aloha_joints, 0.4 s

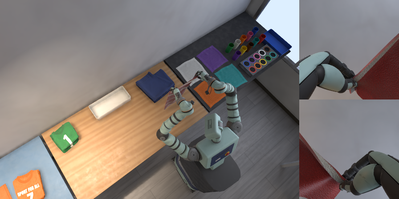R joints 140 47 -42 81 89 -115 83, 590 -59 1301, 62 10 -78, 77 12 63, 2, tips 11 28 105, 18 41 105, 4 45 107. L joints 137 62 -40 89 97 -120 84, 575 169 1301, 62 -3 -78, -78 3 -62, 0, tips 11 -34 104, 18 -40 105, 3 -41 105. Torso joints 81. Base. Camera 130 711 2662, 31 -24 -92, -51 -86 5
[2.391, 1.088, -0.697, 1.558, 1.700, -2.090, 1.463, 0.00, 0.011, -0.034, 0.104, 0.018, -0.040, 0.105, 0.003, -0.041, 0.105, 2.437, 0.824, -0.725, 1.417, 1.562, -2.009, 1.453, 0.02, 0.011, 0.028, 0.105, 0.018, 0.041, 0.105, 0.004, 0.045, 0.107, 0.081, 0.000, 0.000, 0.000]

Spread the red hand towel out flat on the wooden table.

[2.429, 1.054, -0.654, 1.468, 1.554, -2.002, 1.322, 0.00, 0.018, -0.070, 0.082, 0.015, -0.017, 0.090, 0.004, -0.029, 0.098, 2.498, 0.769, -0.710, 1.303, 1.410, -1.900, 1.343, 0.00, 0.018, 0.068, 0.083, 0.014, 0.016, 0.090, 0.004, 0.028, 0.097, 0.081, 0.000, 0.000, 0.000]
